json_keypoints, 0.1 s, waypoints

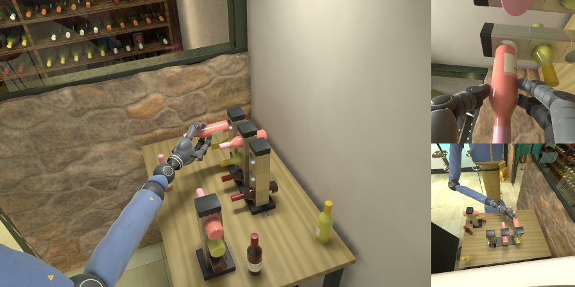R 914 220 243, 75 66 2, 3 0 -100, 40, tips 0 -31 176, 15 32 178, -15 31 178. Base. Camera 688 -831 1010, 20 77 -61, 95 -31 -8
{"arm": {"points": [823.9, 140.4, 239.8, 912.7, 219.9, 272.7, 914.7, 219.9, 212.9], "thumb": [0.0, -31.0, 176.1], "index": [15.2, 31.8, 177.9], "middle": [-15.2, 30.7, 177.8]}, "base": [0.0, 0.0, 0.000]}

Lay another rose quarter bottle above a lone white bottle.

{"arm": {"points": [827.1, 139.8, 239.9, 915.9, 219.2, 266.7, 918.0, 219.3, 221.4], "thumb": [0.0, -11.7, 169.7], "index": [15.2, 14.7, 173.1], "middle": [-15.2, 15.7, 173.8]}, "base": [-0.5, -0.5, 0.000]}
